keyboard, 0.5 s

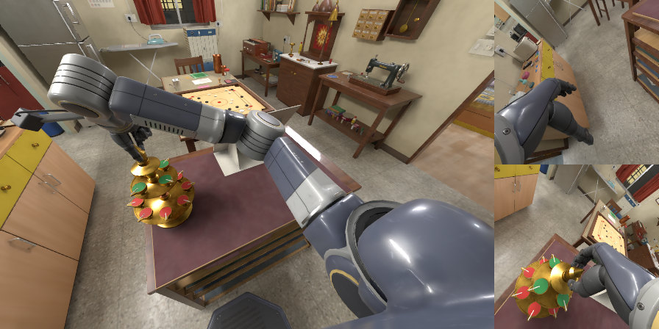R -300 300 344, -1 100 1, -46 -1 89, 24, tips 14 26 124, 24 65 125, 6 66 125, -10 40 58, -21 39 53. L -670 463 44, 0 100 0, 50 0 -87, 96, tips 15 12 123, 21 -106 124, 4 -106 125, -13 -107 122, -28 -104 102. Base. Head -25 45. Camera 1445, 0 71 71, 100 0 0

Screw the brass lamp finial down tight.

R> d1 e6 x15 thumb 1 1 0
